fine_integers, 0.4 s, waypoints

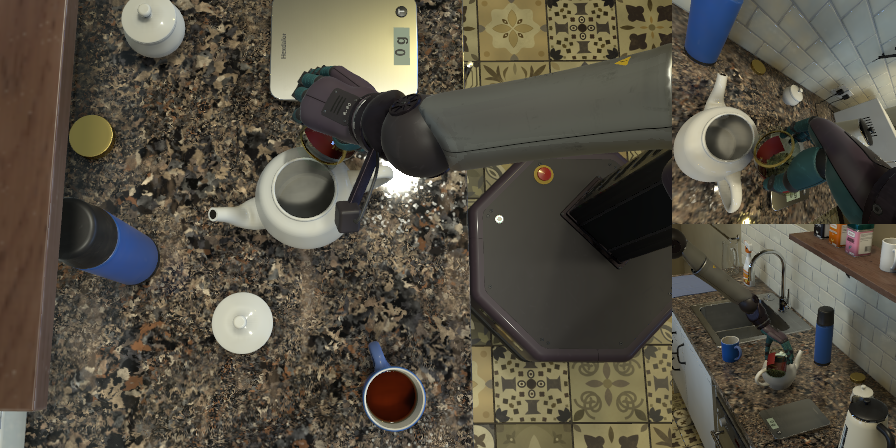R 379 -423 171, -19 -1 -98, 25 -97 -4, 68, tips 19 11 127, 25 93 127, 1 94 131, -13 107 122, -28 104 102. Camera 568 -226 1022, -12 -13 -98, -71 70 -1
37910,-42336,17150,-30904,-4042,2943,6778,1898,1086,12749,2518,9343,12713,94,9385,13064,-1263,10671,12162,-2814,10438,10221

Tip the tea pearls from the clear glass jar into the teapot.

38251,-42184,17341,-30662,-4079,6377,5285,2015,4351,12301,2481,7709,12823,69,8189,13037,-1256,10666,12164,-2815,10434,10224
